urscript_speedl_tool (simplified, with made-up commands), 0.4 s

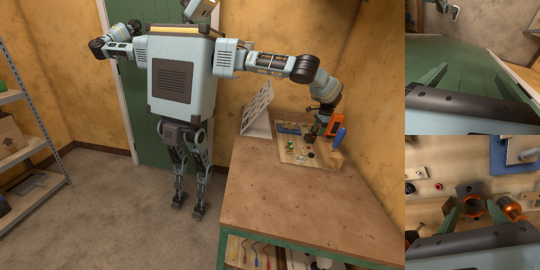R 665 534 916, -1 100 0, 14 0 99, 66. L -463 234 1483, 0 100 1, -98 0 19, 110. Base. Camera 602, 1 52 85, 100 -1 0

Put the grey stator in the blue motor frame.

right: speedl(in_tool([-0.003, 0.001, 0.092, -0.01, -0.01, 0.00]), a=5)
right: rq_move(103)
left: speedl(in_tool([0.000, 0.000, 0.000, 0.00, 0.00, 0.00]), a=5)
left: rq_move(0)
set_base([0.000, 0.000, 0.000])
